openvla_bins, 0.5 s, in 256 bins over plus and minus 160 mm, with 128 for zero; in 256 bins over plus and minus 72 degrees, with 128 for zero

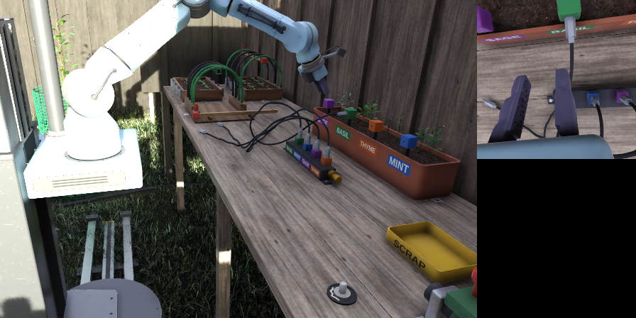R 275 -218 1194, 49 71 51, 37 36 -86, 28. Base. Camera 448, 3 -93 -37

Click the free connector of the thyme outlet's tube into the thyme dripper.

46 97 156 117 81 121 98 128 128 128
